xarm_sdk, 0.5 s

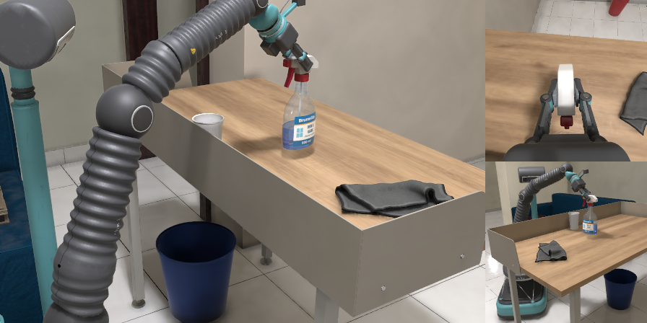R 464 526 993, 50 52 -70, 72 -69 0, 24. Camera 462 -866 1322, -9 92 -39, 99 10 1
arm.set_servo_cartesian([463.8, 526.1, 992.9, -179.8, -45.9, 45.9])
arm.set_gripper_position(212)

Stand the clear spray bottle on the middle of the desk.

arm.set_servo_cartesian([444.8, 615.3, 981.1, -180.1, -46.2, 52.3])
arm.set_gripper_position(0)
